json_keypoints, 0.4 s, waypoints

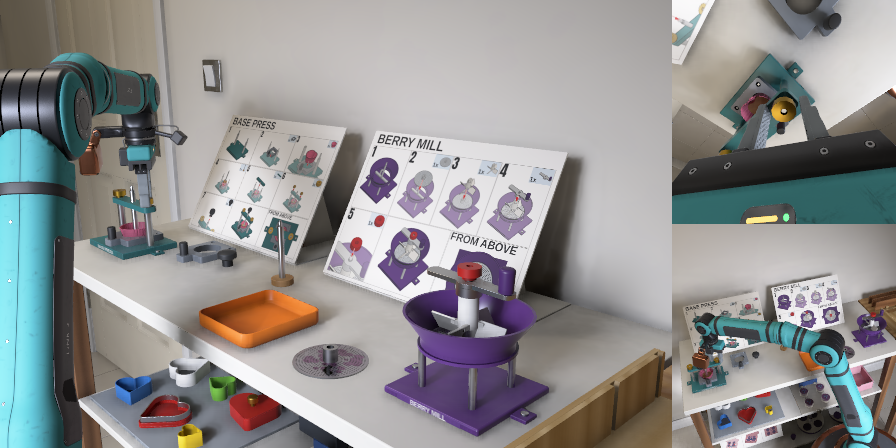R 508 619 117, 0 0 -100, -48 -88 0, 39. Camera -79 -794 444, 60 76 -26, 78 -62 -2
{"arm": {"points": [507.5, 618.4, 237.4, 522.1, 644.6, 117.4, 493.7, 592.4, 117.3]}}

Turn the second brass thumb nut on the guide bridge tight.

{"arm": {"points": [507.7, 617.9, 237.4, 516.1, 646.5, 117.4, 499.6, 589.4, 117.4]}}
